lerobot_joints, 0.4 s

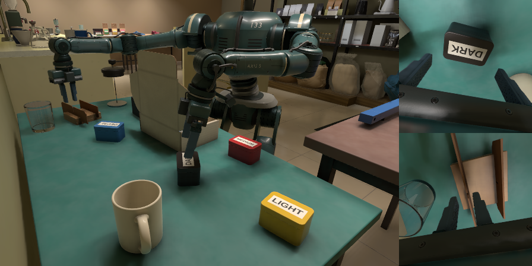R joints 63 69 -55 57 77 -93 -91, 452 -609 99, 0 0 -100, -97 25 0, 26. L joints 82 9 -80 53 82 -78 -16, 615 24 107, 13 -21 -97, 86 52 0, 110. Torso joints 369. Base. Camera 1144 300 397, -83 -38 -40, -42 91 2
{"right_j1.pos": 62.9, "right_j2.pos": 69.0, "right_j3.pos": -55.0, "right_j4.pos": 57.0, "right_j5.pos": 77.0, "right_j6.pos": -92.8, "right_j7.pos": -90.5, "right_grip.pos": 24, "left_j1.pos": 81.7, "left_j2.pos": 9.2, "left_j3.pos": -80.3, "left_j4.pos": 53.3, "left_j5.pos": 82.3, "left_j6.pos": -78.1, "left_j7.pos": -16.0, "left_grip.pos": 100, "t1.pos": 369.5, "forward.pos": 0.0, "left.pos": 0.0, "turn_left.pos": 0.0}

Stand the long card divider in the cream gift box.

{"right_j1.pos": 61.1, "right_j2.pos": 69.2, "right_j3.pos": -55.0, "right_j4.pos": 58.0, "right_j5.pos": 77.6, "right_j6.pos": -91.3, "right_j7.pos": -89.7, "right_grip.pos": 24, "left_j1.pos": 81.7, "left_j2.pos": 9.2, "left_j3.pos": -80.3, "left_j4.pos": 53.1, "left_j5.pos": 82.3, "left_j6.pos": -78.1, "left_j7.pos": -16.6, "left_grip.pos": 100, "t1.pos": 369.5, "forward.pos": -0.1, "left.pos": 0.1, "turn_left.pos": 0.0}
